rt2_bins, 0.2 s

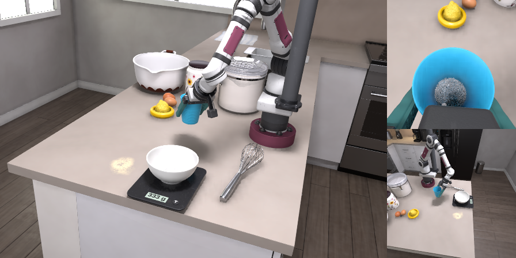R 270 197 123, 42 -48 -77, -76 -65 -1, 68. Camera -86 1289 625, 27 -86 -44, -94 -33 8

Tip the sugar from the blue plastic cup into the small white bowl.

0 118 159 146 129 128 131 70
